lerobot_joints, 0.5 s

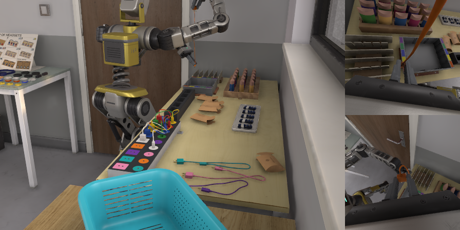R joints 112 51 -54 92 -65 101 -1, 412 -194 1239, 34 54 -77, 85 -53 0, 22. L joints 80 7 -86 79 -82 49 -24, 447 -178 889, -2 -71 -71, -100 0 3, 11. Torso joints 333. Base. Camera -1478 -1189 1320, 80 49 -34, 52 -85 0
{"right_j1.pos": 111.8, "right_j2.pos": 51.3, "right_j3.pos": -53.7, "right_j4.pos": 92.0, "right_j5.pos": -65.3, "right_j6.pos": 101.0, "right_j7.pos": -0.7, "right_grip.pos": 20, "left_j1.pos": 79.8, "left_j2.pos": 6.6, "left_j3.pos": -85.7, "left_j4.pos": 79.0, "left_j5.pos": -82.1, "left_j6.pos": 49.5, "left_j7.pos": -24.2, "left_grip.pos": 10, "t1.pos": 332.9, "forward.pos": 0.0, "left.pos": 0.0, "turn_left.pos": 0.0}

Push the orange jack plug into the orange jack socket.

{"right_j1.pos": 111.9, "right_j2.pos": 51.4, "right_j3.pos": -53.6, "right_j4.pos": 92.2, "right_j5.pos": -65.2, "right_j6.pos": 101.0, "right_j7.pos": -0.5, "right_grip.pos": 0, "left_j1.pos": 79.9, "left_j2.pos": 6.7, "left_j3.pos": -85.8, "left_j4.pos": 79.3, "left_j5.pos": -82.2, "left_j6.pos": 49.4, "left_j7.pos": -23.9, "left_grip.pos": 0, "t1.pos": 332.9, "forward.pos": -48.7, "left.pos": -0.9, "turn_left.pos": 2.6}
